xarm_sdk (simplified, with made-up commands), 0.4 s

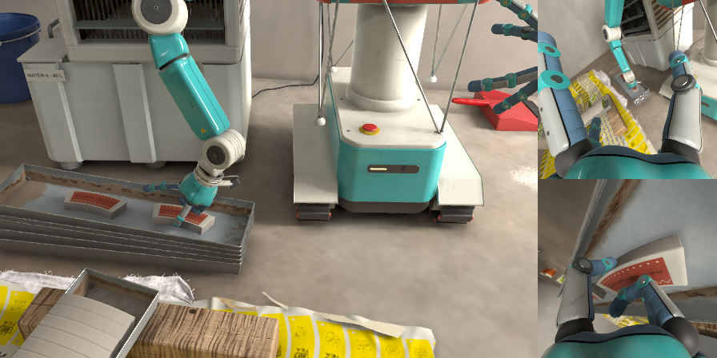R 303 -473 85, -9 -50 -86, 98 -18 0, 43, tips 0 -28 122, -17 0 79, 0 28 124, -96 0 108. L 480 47 522, -50 -84 -20, -85 44 28, 126, tips 0 73 123, 96 0 108, 0 -73 123, -96 0 108. Camera 1181 -248 767, -83 -3 -55, -3 100 0
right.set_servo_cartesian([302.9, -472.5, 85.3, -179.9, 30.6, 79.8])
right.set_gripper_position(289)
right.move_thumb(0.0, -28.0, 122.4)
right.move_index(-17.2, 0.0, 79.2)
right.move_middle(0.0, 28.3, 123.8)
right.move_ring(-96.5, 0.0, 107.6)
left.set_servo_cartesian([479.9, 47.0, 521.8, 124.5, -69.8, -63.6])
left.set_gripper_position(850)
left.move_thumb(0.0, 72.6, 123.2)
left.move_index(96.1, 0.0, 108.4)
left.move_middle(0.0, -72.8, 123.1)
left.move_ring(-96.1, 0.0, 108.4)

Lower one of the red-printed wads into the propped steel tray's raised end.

right.set_servo_cartesian([314.1, -452.1, 135.5, -180.1, 29.1, 80.7])
right.set_gripper_position(190)
right.move_thumb(0.0, -15.9, 117.9)
right.move_index(-17.2, 0.0, 79.1)
right.move_middle(0.0, 13.7, 118.5)
right.move_ring(-96.9, 0.0, 107.2)
left.set_servo_cartesian([464.0, 21.1, 486.1, 138.4, -70.2, -68.6])
left.set_gripper_position(702)
left.move_thumb(0.0, 57.8, 123.5)
left.move_index(96.2, 0.0, 108.3)
left.move_middle(0.0, -57.3, 123.6)
left.move_ring(-96.2, 0.0, 108.3)
